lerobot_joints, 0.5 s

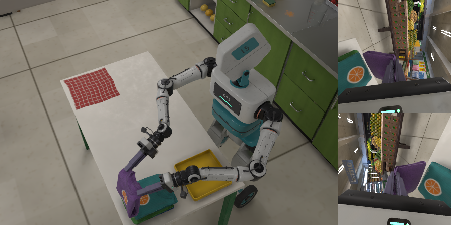R joints 91 7 -88 64 27 -54 -13, 782 7 1069, 93 11 -34, -35 6 -93, 7. L joints 82 32 -71 66 65 -31 -72, 803 148 1070, 85 -40 -34, 35 -6 94, 7. Torso joints 318. Base. Camera 1140 836 2557, -38 -52 -77, -80 60 -1
{"right_j1.pos": 90.6, "right_j2.pos": 7.4, "right_j3.pos": -87.8, "right_j4.pos": 64.2, "right_j5.pos": 26.7, "right_j6.pos": -53.8, "right_j7.pos": -13.0, "right_grip.pos": 6, "left_j1.pos": 81.6, "left_j2.pos": 32.1, "left_j3.pos": -70.8, "left_j4.pos": 66.1, "left_j5.pos": 65.3, "left_j6.pos": -31.0, "left_j7.pos": -72.1, "left_grip.pos": 6, "t1.pos": 317.8, "forward.pos": 0.0, "left.pos": 0.0, "turn_left.pos": 0.0}

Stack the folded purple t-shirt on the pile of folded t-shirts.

{"right_j1.pos": 87.0, "right_j2.pos": 8.3, "right_j3.pos": -88.0, "right_j4.pos": 68.4, "right_j5.pos": 25.9, "right_j6.pos": -56.9, "right_j7.pos": -10.5, "right_grip.pos": 4, "left_j1.pos": 78.1, "left_j2.pos": 35.0, "left_j3.pos": -71.5, "left_j4.pos": 70.9, "left_j5.pos": 63.2, "left_j6.pos": -32.7, "left_j7.pos": -68.7, "left_grip.pos": 4, "t1.pos": 317.9, "forward.pos": -0.2, "left.pos": 0.0, "turn_left.pos": 0.0}
